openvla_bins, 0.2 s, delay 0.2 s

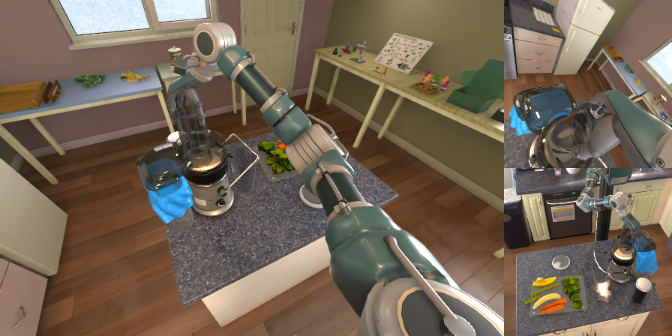R -185 -145 587, -2 75 66, -91 -28 29, 79, tips 16 -1 125, 21 91 126, 4 94 125, -13 90 122, -27 87 110. Base. Head -28 45. Camera 724, 0 -70 -71

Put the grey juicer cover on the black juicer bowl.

127 133 133 128 128 128 170 128 128 128 128 128 128 128 128 128 128 128 128 128 128 128 128 128 128 128 128
